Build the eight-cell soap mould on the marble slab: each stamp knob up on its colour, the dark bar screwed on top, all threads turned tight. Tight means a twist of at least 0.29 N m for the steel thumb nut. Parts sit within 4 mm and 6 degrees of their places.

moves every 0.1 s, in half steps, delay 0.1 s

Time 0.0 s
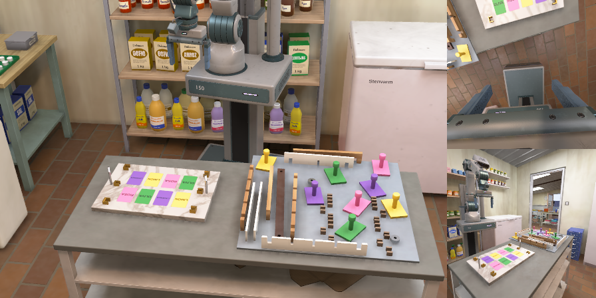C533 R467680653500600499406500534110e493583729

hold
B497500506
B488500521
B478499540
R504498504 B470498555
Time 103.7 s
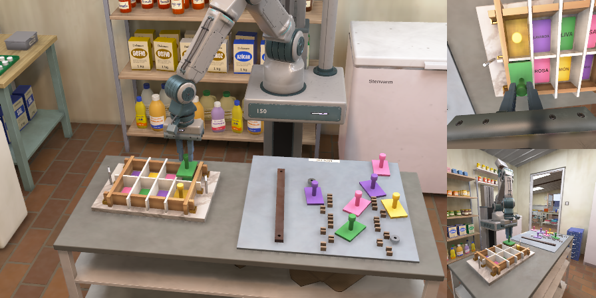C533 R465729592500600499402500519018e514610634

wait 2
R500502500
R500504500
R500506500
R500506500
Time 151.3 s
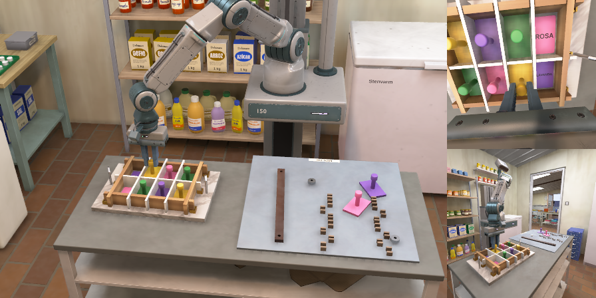C533 R437737597499600499402500519018e500625628

R500510500
R500510500
R500512500
R500512500
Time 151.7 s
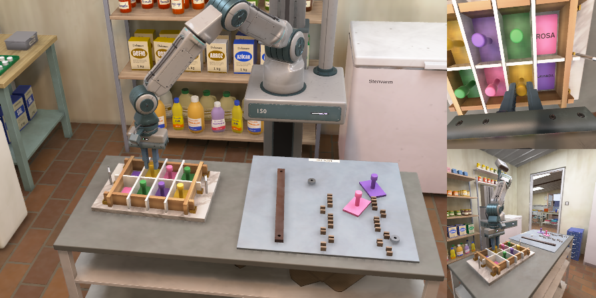C533 R437739597500600499402500519018e499626628

R500510500
hold
hold
R500500500
hold
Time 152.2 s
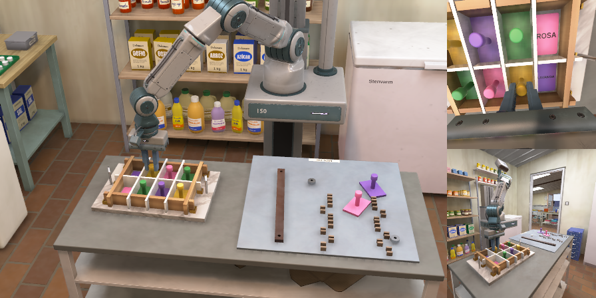C533 R437740597499600499402500519018e499627627

hold
hold
R500500500500500500512
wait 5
R500482500
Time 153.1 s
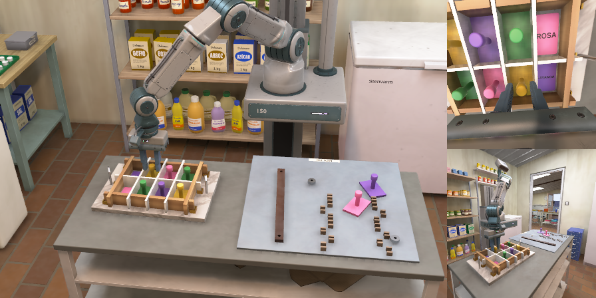C533 R437740597500600499402500519030e499627627

R502466500
R514460500
R532468497
R564474493500498500500
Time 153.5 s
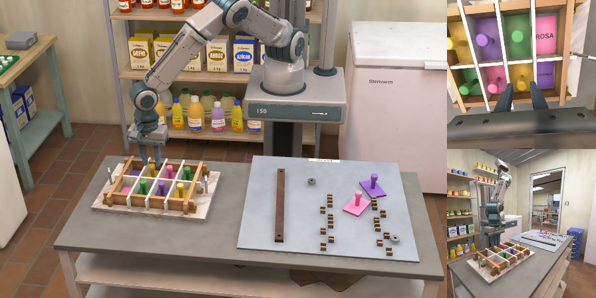C533 R438735597499600499402500519030e501623629

R592478490500496500500
R618482488502494500500
R628486488502492500500
R634490485500490500500
